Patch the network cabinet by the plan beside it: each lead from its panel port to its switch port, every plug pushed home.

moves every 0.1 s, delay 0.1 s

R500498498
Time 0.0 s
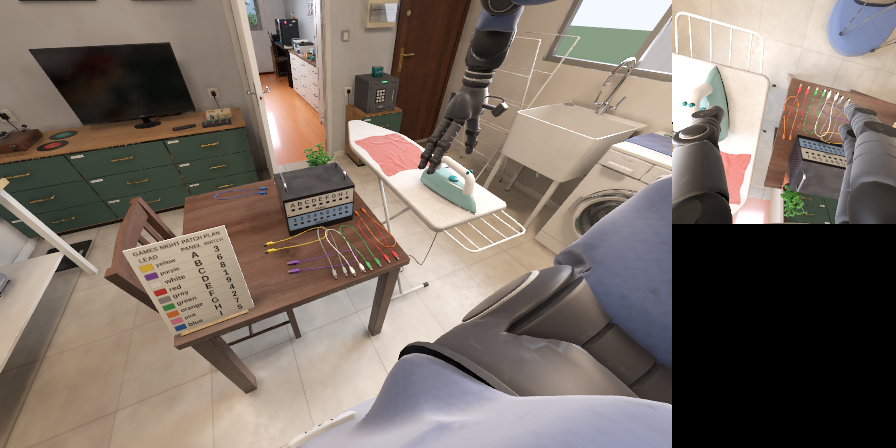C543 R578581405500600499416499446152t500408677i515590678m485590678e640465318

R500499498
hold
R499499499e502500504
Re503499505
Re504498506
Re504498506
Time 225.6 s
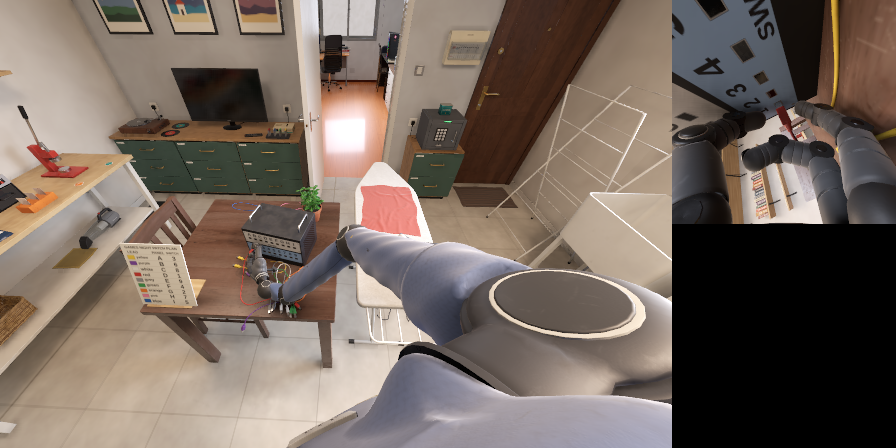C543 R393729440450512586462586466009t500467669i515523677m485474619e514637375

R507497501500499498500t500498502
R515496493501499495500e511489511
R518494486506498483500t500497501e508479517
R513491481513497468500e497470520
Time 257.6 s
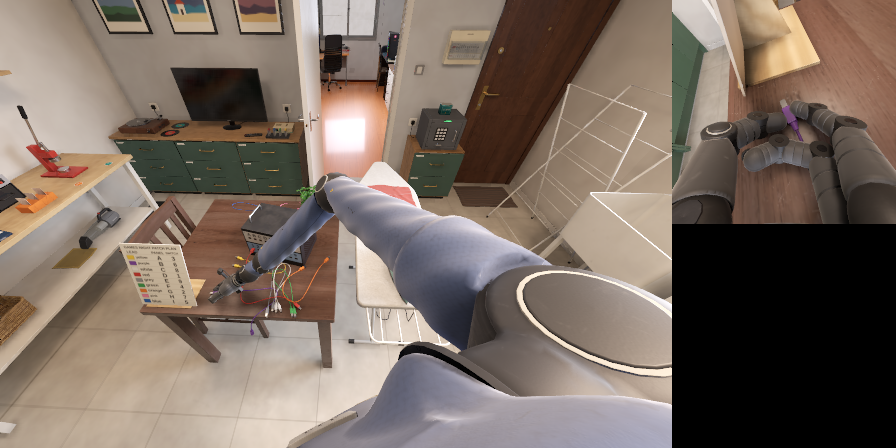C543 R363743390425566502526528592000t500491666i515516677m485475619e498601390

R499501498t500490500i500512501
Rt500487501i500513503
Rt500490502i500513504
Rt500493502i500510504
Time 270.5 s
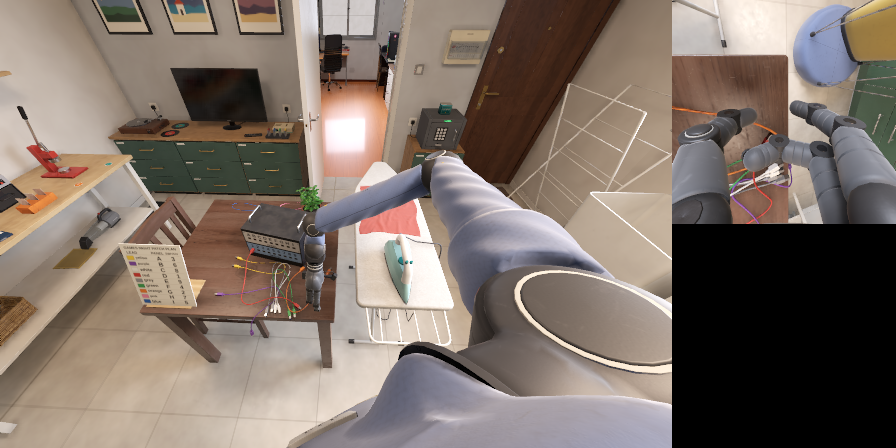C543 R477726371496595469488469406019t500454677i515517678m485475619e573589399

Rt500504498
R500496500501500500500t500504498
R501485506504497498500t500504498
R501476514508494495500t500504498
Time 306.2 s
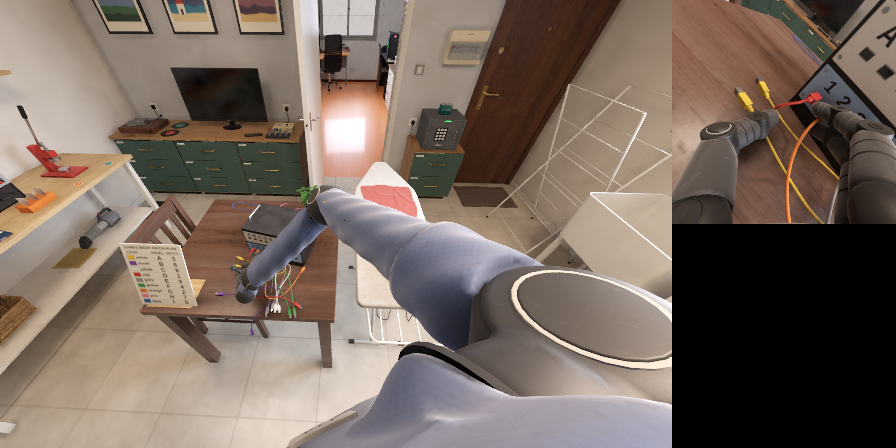C543 R391736428469541586574454548041t500482676i515545678m485547678e493608384

R501497504i500504501
R501498505i500506502
R502498506i500510502
R503499506i500513501m500502500
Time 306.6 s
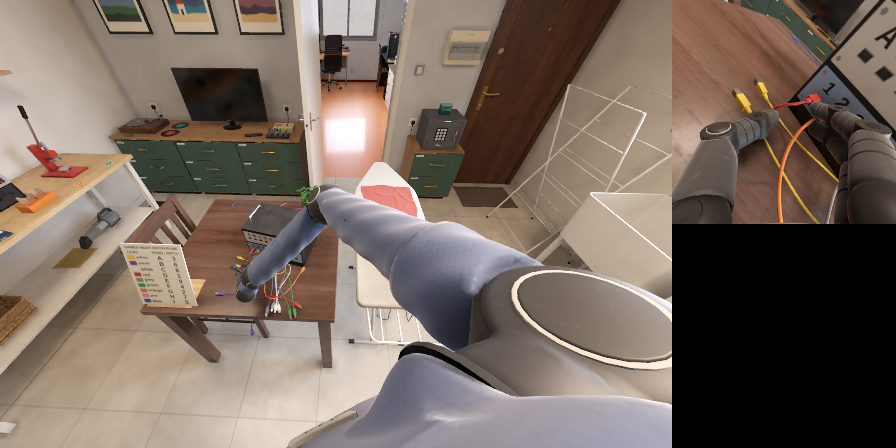C543 R392735429470541586574454548039t500482677i515542678m485545678e493607385

R503500506i500517501m500504500
R504499506i500519500m500507500
R504498507m500508500
R504497508i500519500m500509500
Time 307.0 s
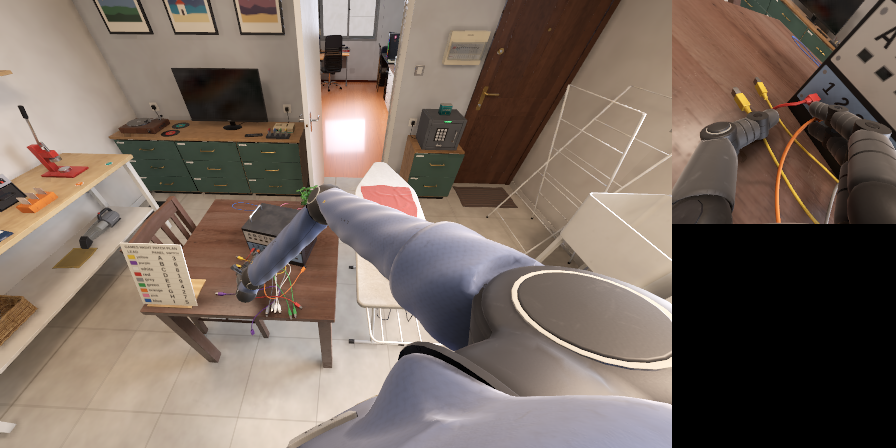C543 R392735430470541586574453548041t500482677i515544677m485548678e493607385

R503497507499500501500i500503501m500499500
R502497506i500505501m500496500
R501497507i500507502m500495501
R499499506i500511502
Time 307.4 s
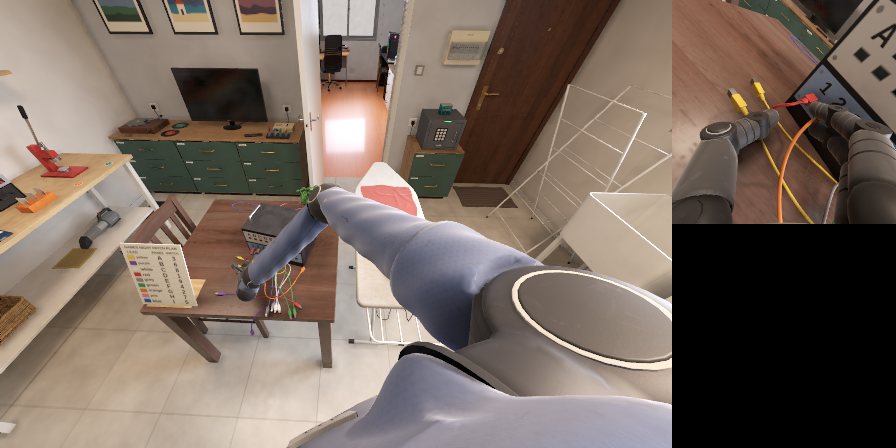C543 R392735430470541586575454548038t500482677i515541677m485544678e494607385

R499501505i500514501m500500501
R500501505i500517501m500504501
R502501505i500519500m500505500
Ri500519500
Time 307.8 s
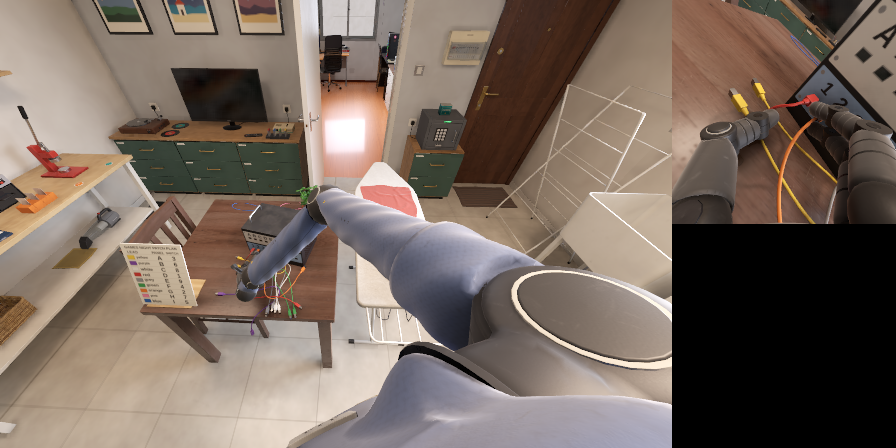C543 R392735431470541586575454548039t500482676i515543677m485545679e493608385

R503499505i500519500m500505498
Rm500505498
R502498506i500516501
Ri500515501m500503499
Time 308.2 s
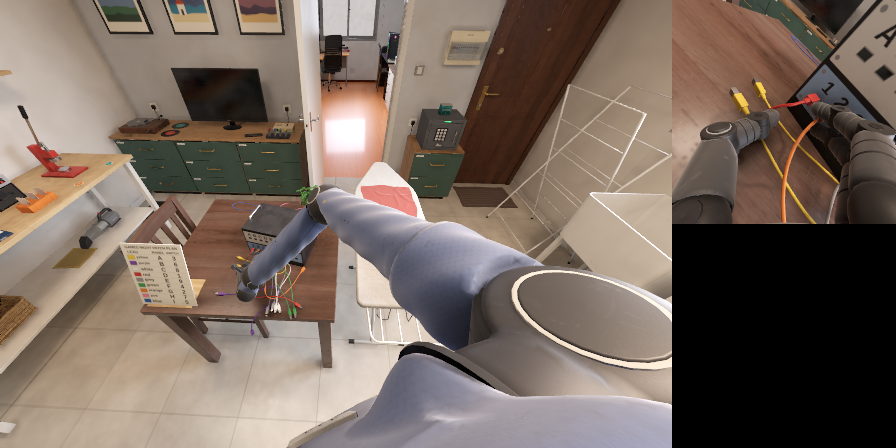C543 R392735430470541586575454548041t500482676i515544676m485548677e493607385

Ri500514501m500501501
R502498506i500513501m500499502
hold
R501498504i500504502m500499501
R499498498i500504503m500499501
R498497490i500503503
R504492486i500505502m500500501
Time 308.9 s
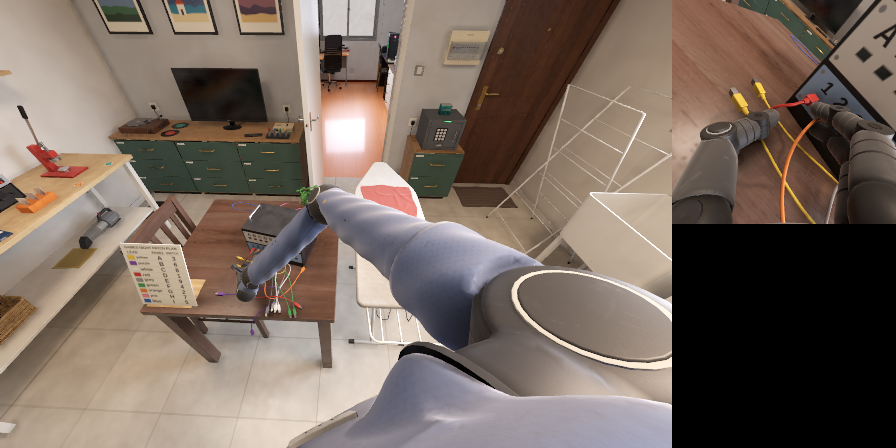C543 R392735429470541586575454548040t500482676i515545678m485546678e493607385

R512487484m500500499
R516491484i500500499
R515499483e509502503
R509502488m500501500e505504500
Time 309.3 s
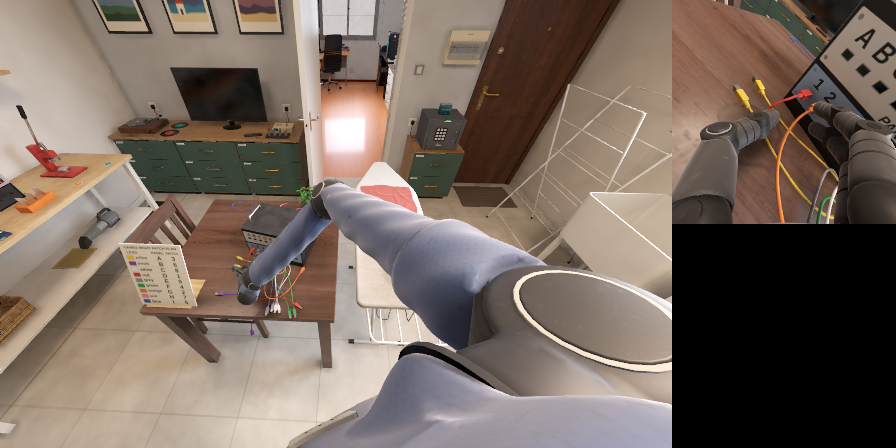C543 R396732423469541586575455549042t500482676i515548679m485546678e497605387

R504501494e502503499
Re499501499
hold
R500498499
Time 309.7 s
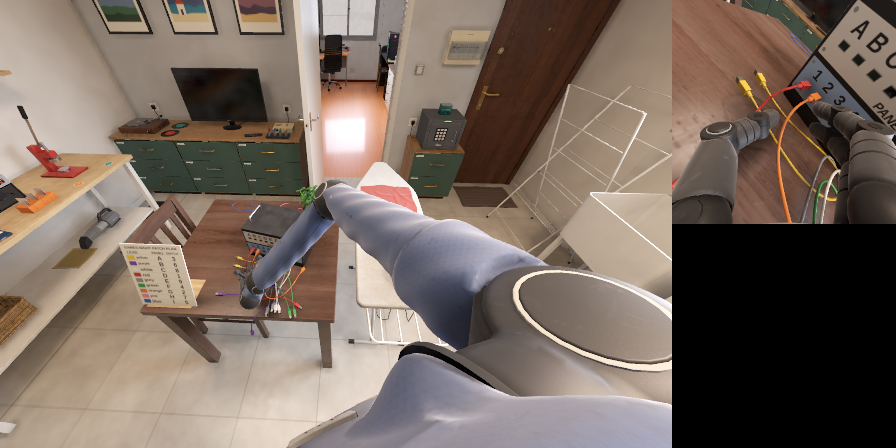C543 R398733421469541586575455549042t500482676i515547678m485546678e498605387

hold
hold
hold
Rt500485500i500486500m500487501
Ri500488501m500482497
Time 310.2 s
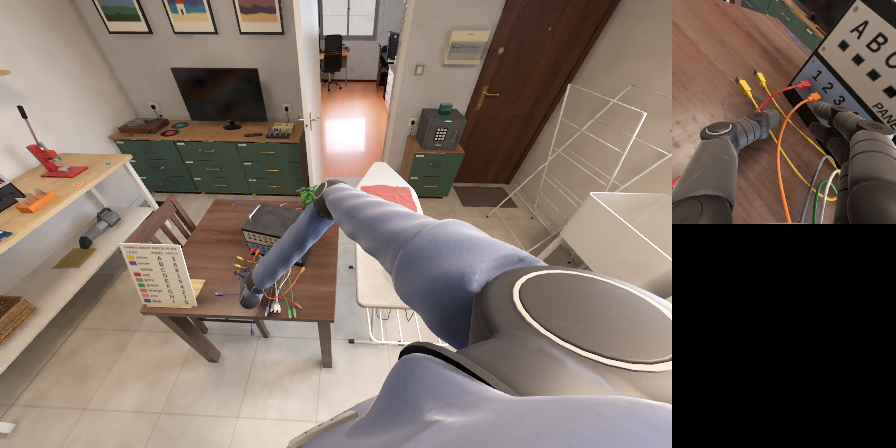C543 R398733421469541586575455549042t500480677i515545678m485545678e498605387

Rt500484500i500489501m500481497
Rt500488500i500489501m500482496
Ri500488500m500482494
Ri500487499m500483493
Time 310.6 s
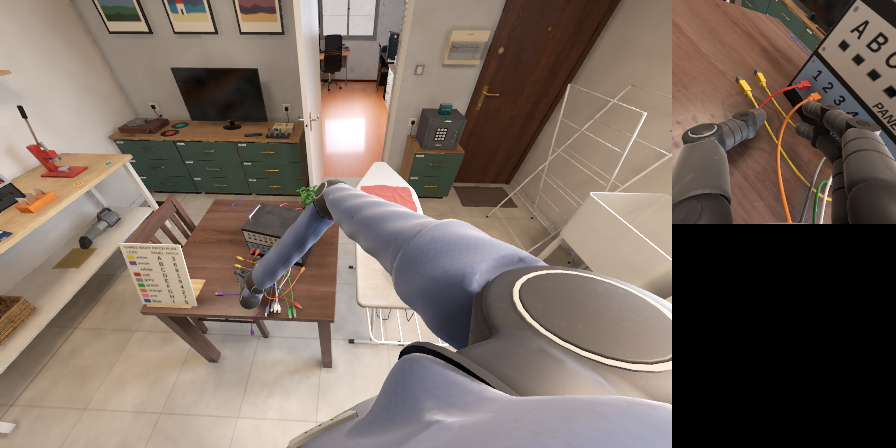C543 R398733421469541586575455549041t500462677i515529680m485521674e498605387

Ri500487499m500483493
Ri500491499m500484492
Rm500484491
Rm500485490
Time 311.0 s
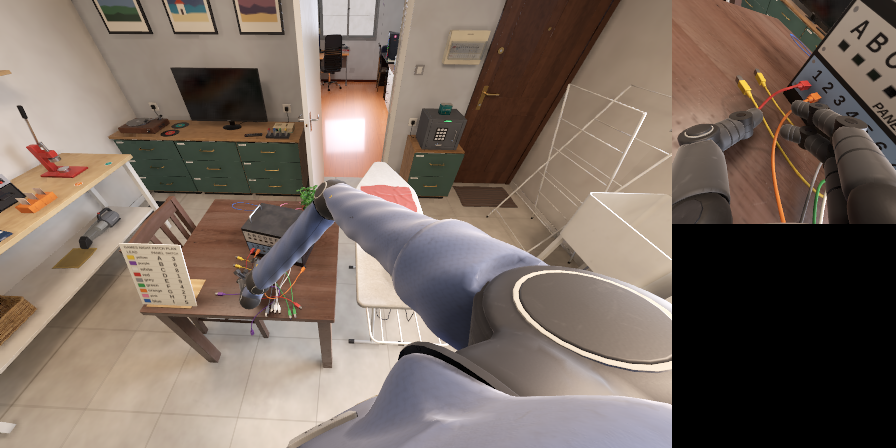C543 R398733421469541586575455549026t500460677i515517678m485501664e498605387

Rm500486490
Rm500487489
Rm500487488
Rm500488488
